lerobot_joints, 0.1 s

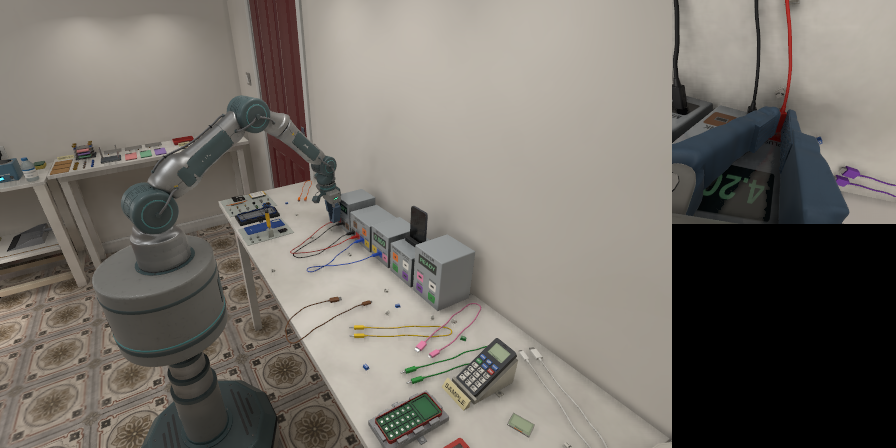R joints -12 55 81 -3 37 16, 692 138 39, 12 0 -99, 3 100 0, 7. Torso joints 224. Base. Camera 33 -1132 776, 41 78 -47, 87 -49 -5
{"j1.pos": -12.3, "j2.pos": 55.1, "j3.pos": 81.1, "j4.pos": -2.5, "j5.pos": 36.7, "j6.pos": 16.0, "grip.pos": 8, "t1.pos": 223.9, "forward.pos": 0.0, "left.pos": 0.0, "turn_left.pos": 0.0}

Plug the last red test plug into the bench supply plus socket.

{"j1.pos": -12.3, "j2.pos": 55.1, "j3.pos": 81.1, "j4.pos": -2.8, "j5.pos": 36.1, "j6.pos": 16.2, "grip.pos": 8, "t1.pos": 223.8, "forward.pos": 0.0, "left.pos": 0.0, "turn_left.pos": 0.0}
